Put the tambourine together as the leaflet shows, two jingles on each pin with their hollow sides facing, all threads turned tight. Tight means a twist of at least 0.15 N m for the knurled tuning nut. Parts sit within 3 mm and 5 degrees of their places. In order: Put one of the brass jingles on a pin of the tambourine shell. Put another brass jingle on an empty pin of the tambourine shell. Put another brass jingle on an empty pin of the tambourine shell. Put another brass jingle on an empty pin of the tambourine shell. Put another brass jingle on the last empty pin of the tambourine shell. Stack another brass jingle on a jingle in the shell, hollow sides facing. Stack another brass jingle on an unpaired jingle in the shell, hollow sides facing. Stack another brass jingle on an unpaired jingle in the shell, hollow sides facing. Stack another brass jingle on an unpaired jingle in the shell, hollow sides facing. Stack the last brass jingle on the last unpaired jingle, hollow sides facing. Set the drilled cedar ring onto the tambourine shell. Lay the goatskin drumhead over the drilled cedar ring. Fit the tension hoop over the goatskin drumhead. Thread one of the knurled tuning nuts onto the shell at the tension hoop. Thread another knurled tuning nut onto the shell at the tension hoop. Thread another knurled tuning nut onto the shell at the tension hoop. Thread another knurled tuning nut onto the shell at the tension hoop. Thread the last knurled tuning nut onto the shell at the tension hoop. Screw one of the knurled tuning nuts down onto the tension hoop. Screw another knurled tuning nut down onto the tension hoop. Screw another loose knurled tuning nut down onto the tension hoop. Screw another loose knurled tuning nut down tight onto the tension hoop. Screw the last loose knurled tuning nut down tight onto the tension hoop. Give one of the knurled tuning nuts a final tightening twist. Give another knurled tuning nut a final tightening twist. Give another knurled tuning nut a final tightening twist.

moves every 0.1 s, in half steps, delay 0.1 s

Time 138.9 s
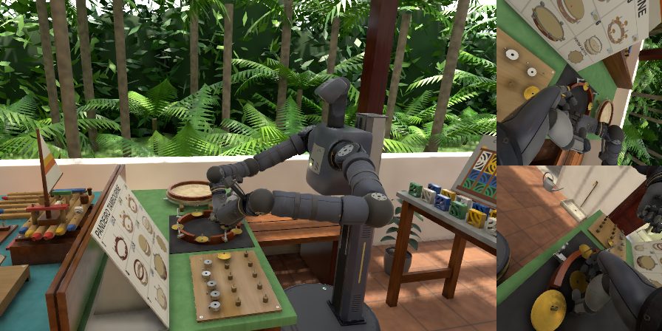C514 R484642549501600497539497408024t516520607i516573609m506543574r490540566l478539560e506604640 L481595501477500597563424515033t515486608i516420609m507456574r490460566l479461560e589581457

Rm500500497r500500497l501500497
Rm500500497r500500497l501501498
Rm500500497r500500497l501500498
Rm500500497r500500497l500500498
hold
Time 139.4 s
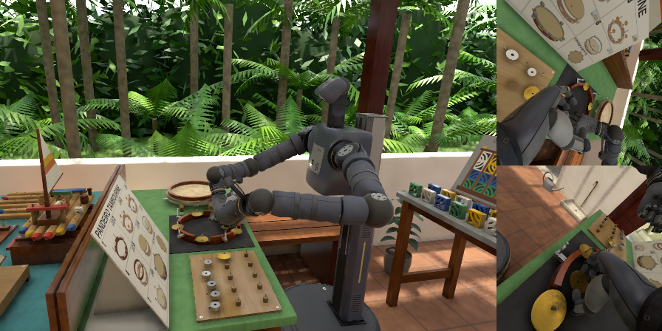C514 R483643549501600497539497408024t517520606i517574608m506543568r490540560l479540555e506604640 L481595501477500597563424515033t515486608i516420609m507456574r490460566l479461560e589581457

R500498500m500500497r500501498l500501498
R500496500
R500496500
R500494500m500501498r500501499l500501499
R500492500
R500490500
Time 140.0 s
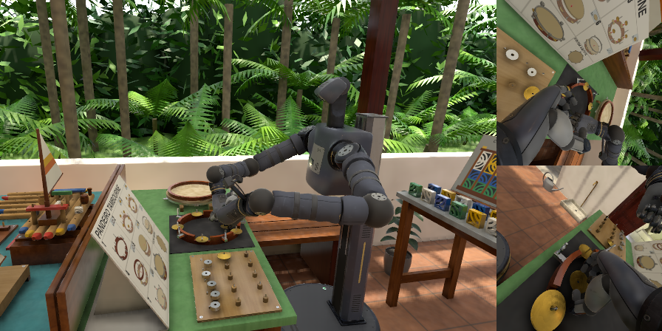C514 R483642549501600497539497408024t517520606i517574608m506544565r490541559l479541553e506604640 L481595501477500597563424515033t515486608i516420609m507456574r490460566l479461560e589581457

R500482500
R500466500r499501499
R500446502
R500424502
R498412500e480454497
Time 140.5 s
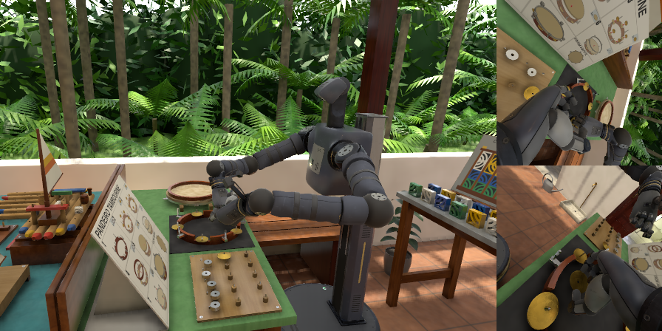C514 R483632549501600497539497408024t517520606i517574608m506545564r490542557l478541552e504599640 L481595501477500597563424515033t515486608i516420609m507456574r490460566l479461560e589581457

R494410498e480448493
R492428498496506492500
R490454500487514481500
R488474503481520473500
R488484505477524469500
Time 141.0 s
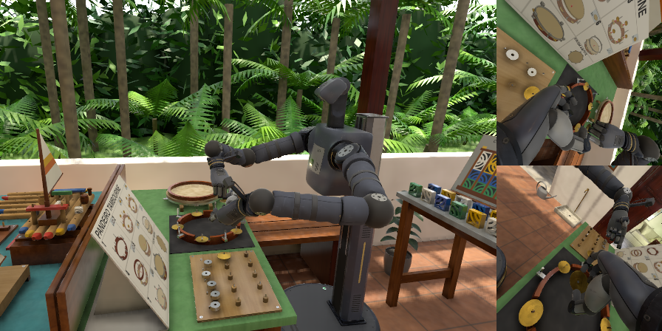C514 R482614548507600493534491407024t517520606i517574608m506545564r490542557l478541552e501592640 L481595501477500597563424515033t515486608i516420609m507456574r490460566l479461560e589581457

R488484503477526469500
R490486502477524469500
R490486502477524469500
R488488501477524469500
R488486503477524469500
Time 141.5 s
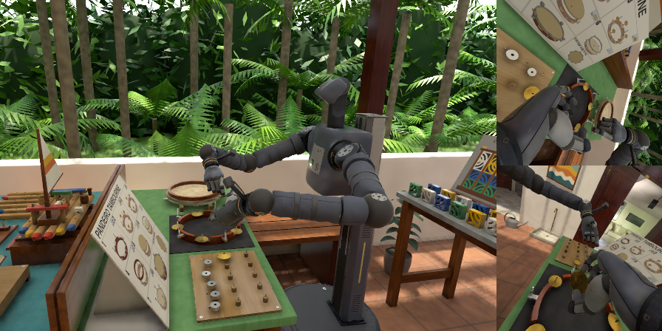C514 R480609548530590468506465407024t517520606i517574608m506545564r490542557l478541552e504601646 L481595501477500597563424515033t515486608i516420609m507456574r490460566l479461560e589581457

R488488503477526469500
R490488502477526469500
R490490502477524469500
R490490502477524469500
R490490502477524469500
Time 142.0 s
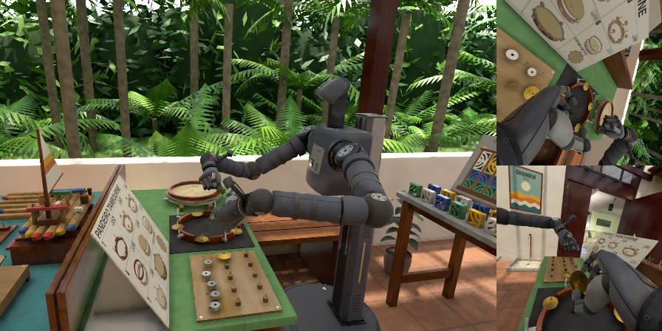C514 R477605547544569442472449419024t517520606i517574608m506545564r490542557l478541552e510612650 L481595501477500597563424515033t515486608i516420609m507456574r490460566l479461560e589581457

R490488502477524471500
R490490502477524471500e531536513
R492490502477526469500 L497500512
R492490500477526469500 L493500530
R492490500475524469500 L488500551e484498501
